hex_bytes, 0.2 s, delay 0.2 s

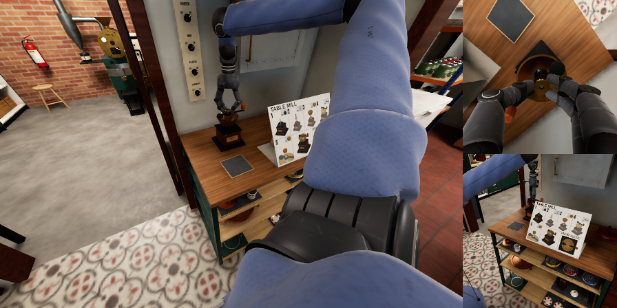R -17 360 789, -1 100 0, -93 -1 37, 21, tips 0 -21 176, 15 21 177, -15 22 177. Base. Head -46 40. Camera 578, 0 65 76, 100 0 0

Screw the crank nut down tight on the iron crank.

817803803806806C55F6C800800800800800800800800800800800800800800
